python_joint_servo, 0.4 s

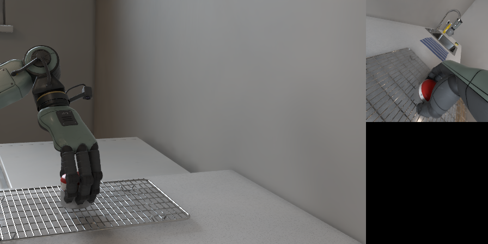R joints 42 -3 120 -38 -105 66, 284 -340 960, 0 0 -100, -52 -85 0, 60, tips 20 16 149, 28 95 150, 5 95 150, -16 89 146. Torso joints 766. Camera -576 -879 1300, 92 35 -19, 36 -93 5
arm.servo_j([0.728, -0.057, 2.086, -0.660, -1.830, 1.150])
arm.gripper.move(0.060)
arm.move_thumb(0.020, 0.016, 0.149)
arm.move_index(0.028, 0.095, 0.150)
arm.move_middle(0.005, 0.095, 0.150)
arm.move_ring(-0.016, 0.089, 0.146)
torso.move(0.766)

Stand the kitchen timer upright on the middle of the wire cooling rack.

arm.servo_j([0.718, -0.023, 2.216, -0.701, -1.924, 1.072])
arm.gripper.move(0.088)
arm.move_thumb(0.019, 0.002, 0.149)
arm.move_index(0.028, 0.110, 0.150)
arm.move_middle(0.005, 0.110, 0.150)
arm.move_ring(-0.016, 0.111, 0.146)
